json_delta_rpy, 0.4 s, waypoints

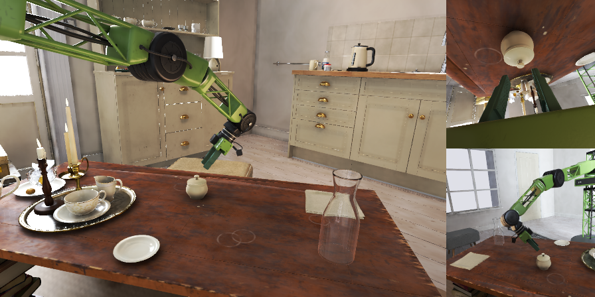R 1016 211 555, -52 32 -79, -53 -85 0, 43. Base. Camera 298 -599 944, 68 67 -28, 70 -71 2

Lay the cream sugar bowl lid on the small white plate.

{"arm": {"position": {"x": -34.9, "y": 22.2, "z": -49.8}, "rotation": {"roll": 0.2, "pitch": 0.4, "yaw": 0.0}, "grip": 0.36}}
